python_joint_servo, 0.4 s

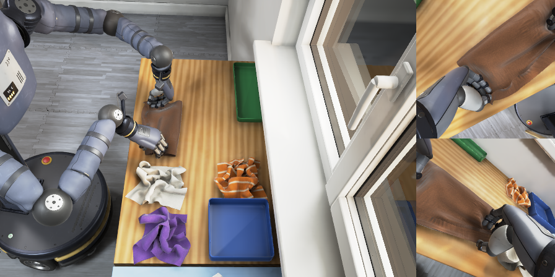R joints 65 22 -84 106 31 -80 77, 516 17 775, 1 5 -100, 99 15 1, 35, tips 15 22 124, 21 73 125, 4 71 125, -13 67 122, -27 69 109. L joints 53 41 -54 97 67 -103 54, 471 209 782, -64 -10 -76, -75 -12 65, 1, tips 15 -40 123, 21 -56 125, 4 -56 124, -12 -56 122, -27 -59 109. Torso joints 592. Base. Camera 755 -698 1846, -4 59 -80, 99 14 5
right.servo_j([1.131, 0.378, -1.467, 1.849, 0.534, -1.399, 1.347])
right.gripper.move(0.035)
right.move_thumb(0.015, 0.022, 0.124)
right.move_index(0.021, 0.073, 0.125)
right.move_middle(0.004, 0.071, 0.125)
right.move_ring(-0.013, 0.067, 0.122)
right.move_little(-0.027, 0.069, 0.109)
left.servo_j([0.927, 0.722, -0.949, 1.694, 1.161, -1.806, 0.940])
left.gripper.move(0.001)
left.move_thumb(0.015, -0.040, 0.123)
left.move_index(0.021, -0.056, 0.125)
left.move_middle(0.004, -0.056, 0.124)
left.move_ring(-0.012, -0.056, 0.122)
left.move_little(-0.027, -0.059, 0.109)
torso.move(0.592)
base.move(0.000, 0.000, 0.000)

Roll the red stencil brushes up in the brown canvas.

right.servo_j([1.131, 0.377, -1.466, 1.847, 0.536, -1.398, 1.346])
right.move_middle(0.004, 0.072, 0.125)
left.gripper.move(0.000)
left.move_thumb(0.015, -0.041, 0.125)
left.move_index(0.021, -0.052, 0.126)
left.move_middle(0.004, -0.053, 0.126)
left.move_ring(-0.012, -0.052, 0.122)
left.move_little(-0.027, -0.054, 0.109)
